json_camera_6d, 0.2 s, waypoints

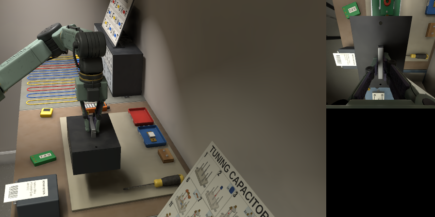R -211 49 1019, -8 89 45, 95 -7 31, 11. Base. Camera 750, 7 -89 -45
{"arm": {"position": [-0.211, 0.049, 1.019], "rotation": [-0.310, -0.454, 0.835, 0.947, -0.074, 0.311], "gripper": 0.011}, "base": [0.000, 0.000, 0.000]}

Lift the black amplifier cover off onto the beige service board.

{"arm": {"position": [-0.212, 0.088, 1.026], "rotation": [-0.307, -0.450, 0.839, 0.949, -0.073, 0.308], "gripper": 0.000}, "base": [0.000, 0.000, 0.000]}
